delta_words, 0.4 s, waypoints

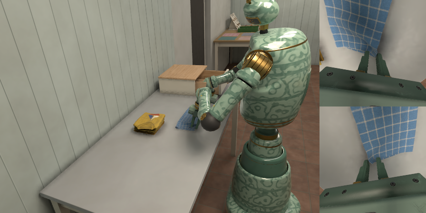R 244 754 1470, -18 97 17, -87 -24 43, 20. L 140 751 1250, -29 96 -4, 86 24 -45, 20. Base. Camera 1558, -4 43 90, 100 9 0

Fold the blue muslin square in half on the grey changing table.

R right 25 up 2 near 9 tipnear 1 tipright 1 L right 19 up 2 near 18 tipaway 4 cw 1 tipright 3 B500500500
